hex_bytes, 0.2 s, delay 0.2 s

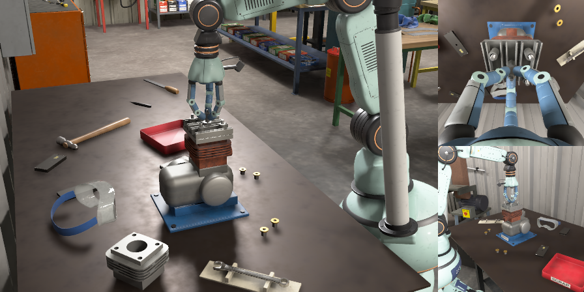R -32 445 1187, 0 100 0, -14 0 -99, 6, tips 0 -10 147, 10 7 147, -10 5 147. Base. Camera 711, 0 41 91, 100 0 0

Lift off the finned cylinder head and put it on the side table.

7FE7FF774800800800FFF8008008008008008008127F37EE800800800
